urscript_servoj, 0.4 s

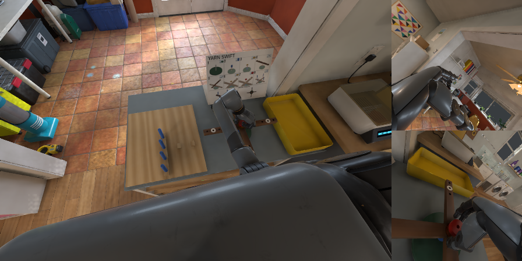R joints 9 1 1 79 -31 -107 118, 452 -367 99, 0 0 -100, -51 -86 0, 48, tips 17 14 123, 26 79 125, 6 79 124, -13 40 67. L joints -14 61 69 133 -138 64 -71, 437 460 772, 99 -13 1, -13 -96 -24, 96, tips 17 13 122, 29 -106 123, 6 -107 125, -18 -107 121. Torso joints 841. Base. Head -13 62. Camera 114 -15 777, 46 -11 -88, -23 -97 0
servoj([0.1598, 0.0182, 0.0136, 1.3810, -0.5393, -1.8609, 2.0584]) # right
rq_move(128) # right
set_thumb([0.017, 0.014, 0.123]) # right
set_index([0.026, 0.079, 0.125]) # right
set_middle([0.006, 0.079, 0.124]) # right
set_ring([-0.013, 0.040, 0.067]) # right
servoj([-0.2487, 1.0640, 1.2022, 2.3273, -2.4079, 1.1193, -1.2358]) # left
rq_move(0) # left
set_thumb([0.017, 0.013, 0.122]) # left
set_index([0.029, -0.106, 0.123]) # left
set_middle([0.006, -0.107, 0.125]) # left
set_ring([-0.018, -0.107, 0.121]) # left
set_torso([0.841])
set_base([0.000, 0.000, 0.0000])
set_head([-0.2342, 1.0746])

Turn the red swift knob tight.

servoj([-0.1413, 0.2943, -0.2435, 1.7221, -0.3904, -1.4300, 1.4829]) # right
set_thumb([0.017, 0.015, 0.123]) # right
set_index([0.027, 0.079, 0.125]) # right
set_middle([0.006, 0.078, 0.124]) # right
servoj([-0.2476, 1.0669, 1.1974, 2.3254, -2.4114, 1.1187, -1.2331]) # left
set_base([0.000, 0.000, -0.0004])
